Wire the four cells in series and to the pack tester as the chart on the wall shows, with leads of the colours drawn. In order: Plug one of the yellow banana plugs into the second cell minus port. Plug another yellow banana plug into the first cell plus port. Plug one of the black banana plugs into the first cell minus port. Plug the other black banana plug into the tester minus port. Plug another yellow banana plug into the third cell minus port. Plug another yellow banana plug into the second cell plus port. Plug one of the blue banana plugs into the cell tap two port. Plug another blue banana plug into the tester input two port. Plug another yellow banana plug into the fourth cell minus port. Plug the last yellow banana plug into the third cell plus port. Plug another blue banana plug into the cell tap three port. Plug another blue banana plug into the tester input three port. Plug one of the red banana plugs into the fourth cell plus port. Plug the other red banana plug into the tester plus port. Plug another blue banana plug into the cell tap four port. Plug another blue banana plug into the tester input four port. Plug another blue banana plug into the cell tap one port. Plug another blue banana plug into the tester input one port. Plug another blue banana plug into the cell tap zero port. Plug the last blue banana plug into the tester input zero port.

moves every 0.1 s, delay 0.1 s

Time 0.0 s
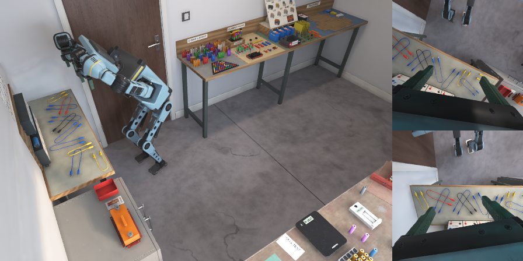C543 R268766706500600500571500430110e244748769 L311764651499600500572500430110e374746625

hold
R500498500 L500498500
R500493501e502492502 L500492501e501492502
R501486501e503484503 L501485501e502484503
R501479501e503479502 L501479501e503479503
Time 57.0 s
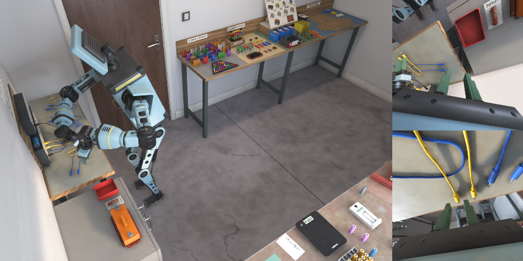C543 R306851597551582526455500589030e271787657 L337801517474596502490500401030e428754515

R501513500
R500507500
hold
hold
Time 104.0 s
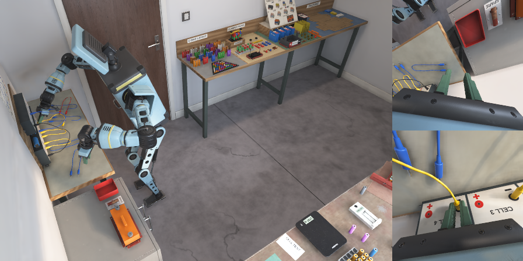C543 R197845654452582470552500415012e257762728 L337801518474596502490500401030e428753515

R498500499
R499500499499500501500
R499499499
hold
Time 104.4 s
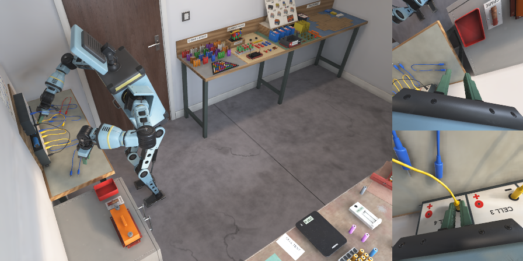C543 R197845654451582470552500415012e257762729 L337801517474596502490500401030e428753515

hold
R499499498500499501512
hold
R499500499
hold
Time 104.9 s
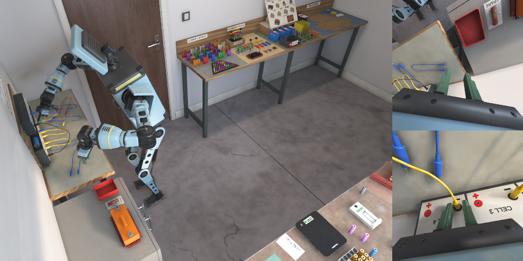C543 R197845653451582470553500415024e257762728 L337801517474596502490500401030e428753515

R504495503
R511485507e505490514
R521480509500492500500e509486524
R533482509500479499500
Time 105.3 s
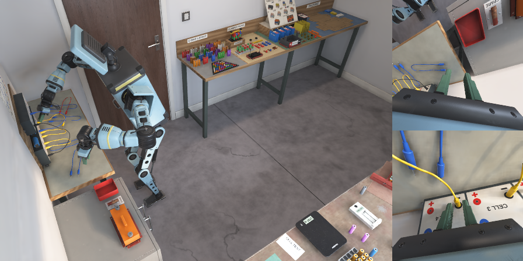C543 R200841655451581469554500416024e258761731 L336801517474596502490500401030e428753515

R537489508500472499507
R534491505500471500500
R531496504500472500500
R529497503500472499500
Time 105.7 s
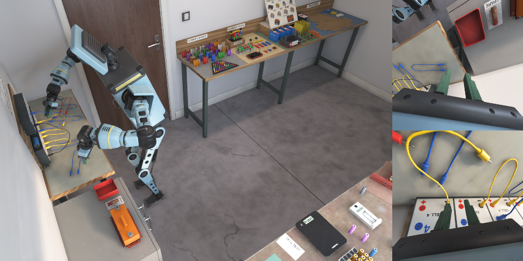C543 R216836659469582451585500447031e265756746 L337801518474596502490500401030e428753515

R528498503500473499500
R529497504500473500500e511511516
R531499505500472500500e510515514
R533505505500469500500
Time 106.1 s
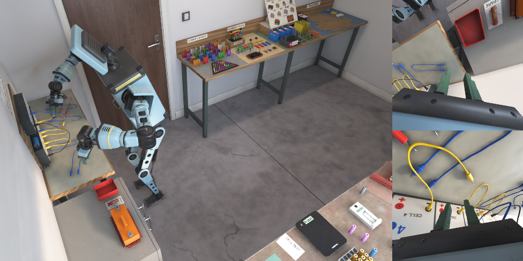C543 R227835660488582444598500479031e268758751 L336801517474596502490500401030e428753515

R530511501500471500500
R519518497500483500500
R507521494500494500500
R501514496
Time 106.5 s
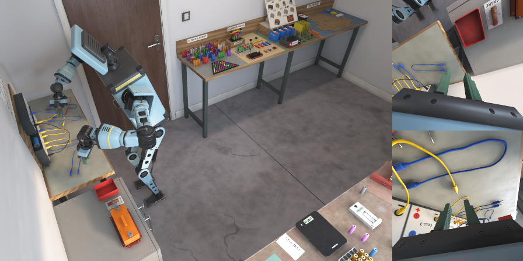C543 R237841660506582443599500511031e269762752 L337801517474596502490500401030e428753515

R500504499
hold
hold
R499509498
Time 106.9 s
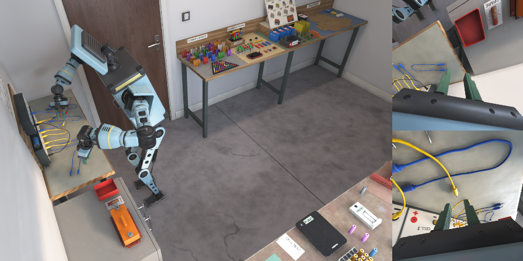C543 R237843659506582443599500511031e268763750 L337801517474596502490500401030e428753515

R499518496
R499523496
R499522497500501501500
R499518499
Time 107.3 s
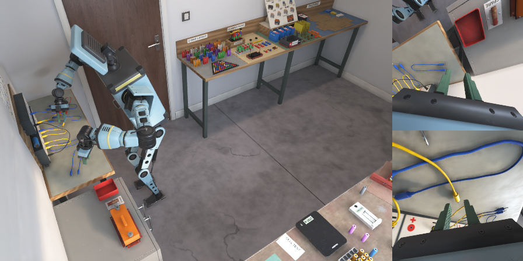C543 R237851658506582443599500511031e266765747 L336801517474596502490500401030e428753515

R500513500
R500507500
hold
hold
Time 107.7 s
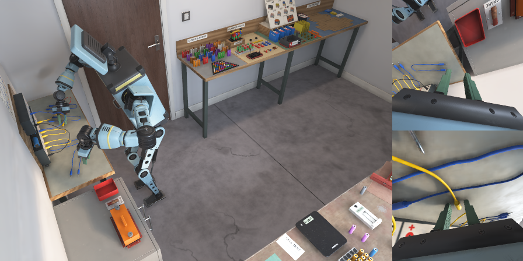C543 R237855658505582443599501510031e265768745 L337801517474596502490500401030e428753515

R500501500500500500470
hold
R499501500500500500500
hold
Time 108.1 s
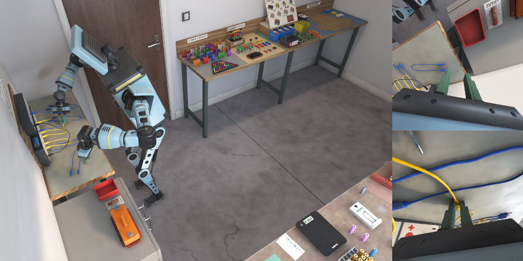C543 R237855658505582443599501510012e265768745 L337801517474596502490500401030e428753515

hold
hold
R499488500e500491502
R498473499500502500500
R493463497500511500500
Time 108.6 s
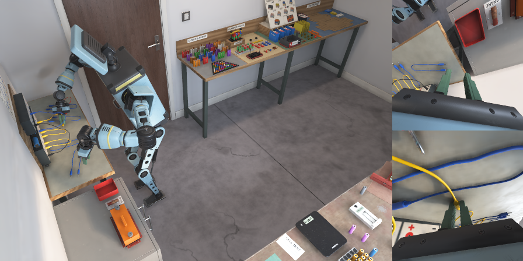C543 R237854658505582443599501510012e265767746 L336801517474597502490500401030e428753515

R488461495500521500500
R484467494500526500500
R484477494500526500500
R484484494500526500500e500501500
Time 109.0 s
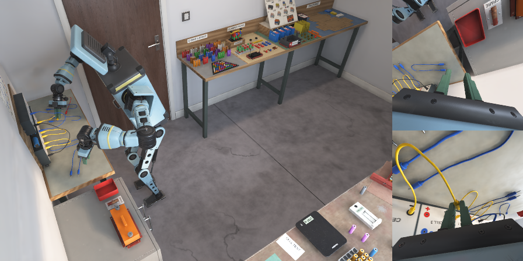C543 R232838656491582444599501485012e267760750 L337801518474596502490500401030e428753515

R483489494500528500500e499509498
R482499495500530500500e496515493
R481506495499531500500e494519488
R479513494499531500500e491524481
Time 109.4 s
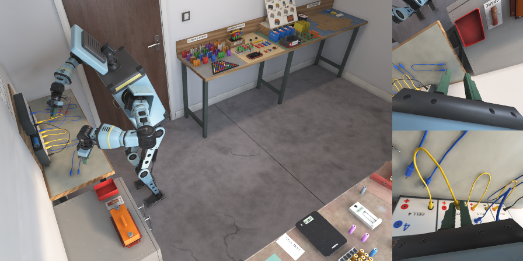C543 R225834654470582452585501447012e267762748 L337801517474596502490500401030e428753515

R474519491500531500500e488525473
R472523488500526500500e486522467
R474519487500514501500
R481513490
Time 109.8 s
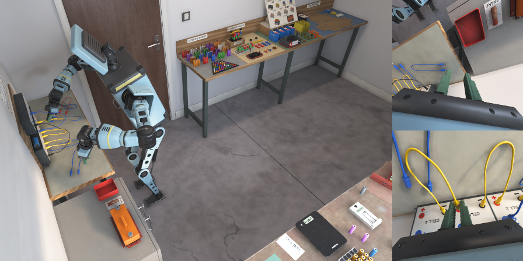C543 R215841650453582468555500417012e262772737 L336801517474596502490500401030e428753515

R491506495
R498501499
hold
hold
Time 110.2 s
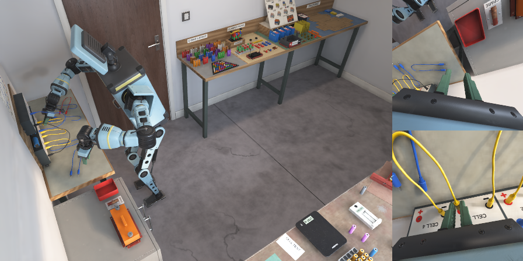C543 R210845647451582470552501415012e260774732 L336801517474596502490500401030e428753515

R497500497
R494501495499499499500
R494501495
R496501497
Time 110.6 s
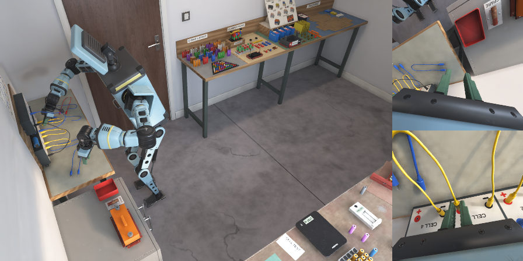C543 R209845646451582470553500415012e260775731 L337801517474596502490500401030e428753515

R497501498
R497501499
R496501498
R495500497
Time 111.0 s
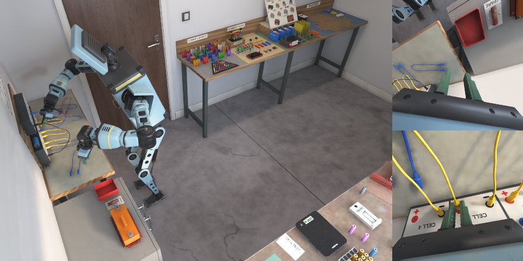C543 R207845645452582469553500415012e259775730 L337801517474596502490500401030e428753515

R491500494
R487500492500500501500
R486500491
R486500491499500502500
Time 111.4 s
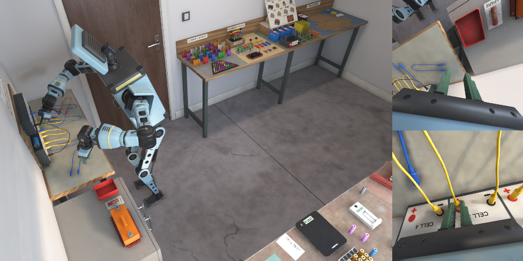C543 R204845644452582470553500415012e258775727 L337801518474596502490500401030e428753515

hold
R490499494
R495499497499500502500
R499499499499500501500
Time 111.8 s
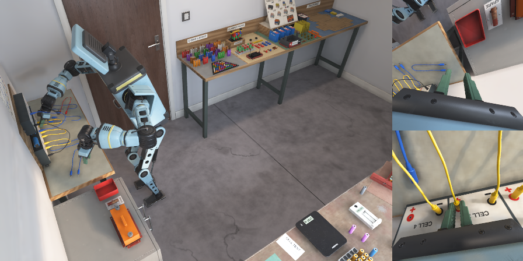C543 R203845643452583470553500415012e258776726 L337801518474596502490500401030e428753515

R500499500
hold
hold
R500499499499500501511
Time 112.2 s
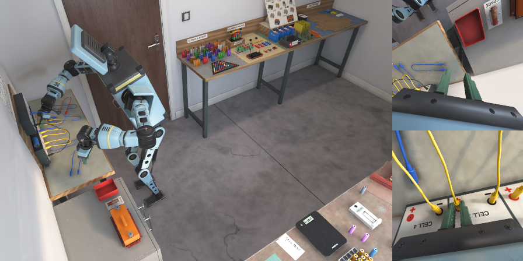C543 R203845643452582470553500415012e258776727 L336801517474596502490500401030e428753515

hold
R500500500500500500500
hold
R501499501
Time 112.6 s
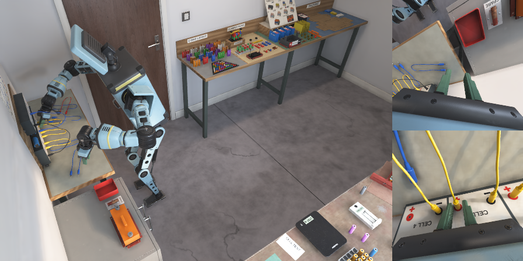C543 R203845643452582469553500415023e258776727 L337801517474596502490500401030e428753515

R507491505e501492508
R513482511500501500500
R516480526500507500500
R516484541500514500507
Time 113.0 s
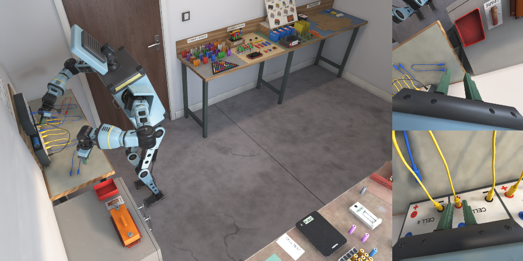C543 R207840646451582470552500414023e260772734 L336801517474596502490500401030e428753515

R515489553500520500500
R514494558500523500500
R511501556500522500500
R507508546501518500500
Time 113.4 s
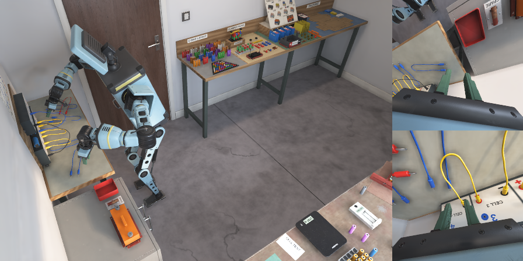C543 R213836666445582484528499404030e266770746 L336801517474596502490500401030e428753515

R501517527501511500500
R496521509e498503497
R496516500
R498505499500500500500
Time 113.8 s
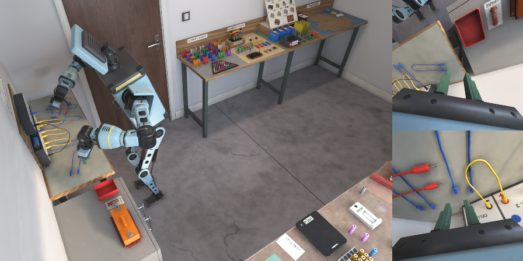C543 R214842679443582494511500401030e269770750 L337801518474596502490500401030e428753515

hold
hold
R496508500
R493517500500500499500
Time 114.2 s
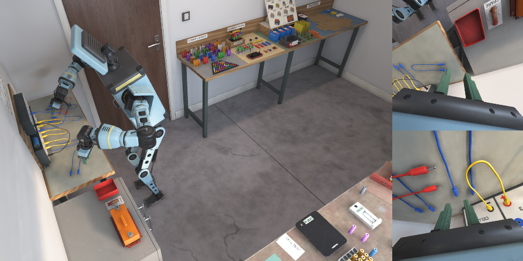C543 R214843679443582494511500401030e269771750 L337801517474596502490500401030e428753515

R494522500
R496521500
R498518501
R500513500
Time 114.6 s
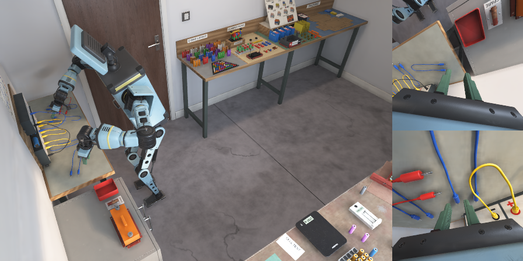C543 R211852679444583494511500401030e267774747 L336801517474596502490500401030e428753515

R500507500
hold
R500501500500501500470
hold
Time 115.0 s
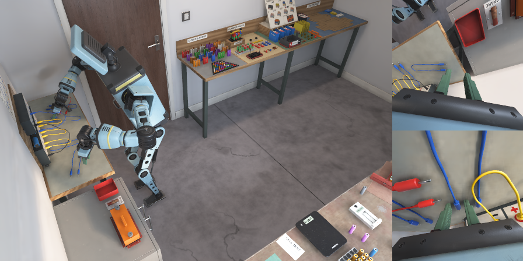C543 R211855679444582494511500401030e267775746 L337801517474596502490500401030e428753515

hold
hold
hold
hold
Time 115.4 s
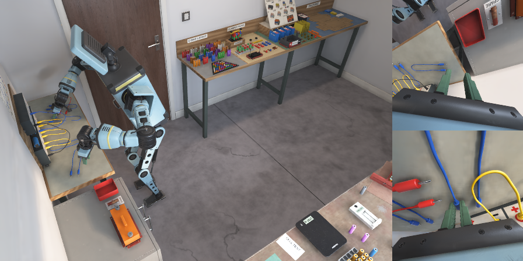C543 R211855679444582494510500400011e267775746 L337801517474596502490500401030e428753515

R499491500
R499478500500499500500
R498460498500498500500
R498448496500495500500
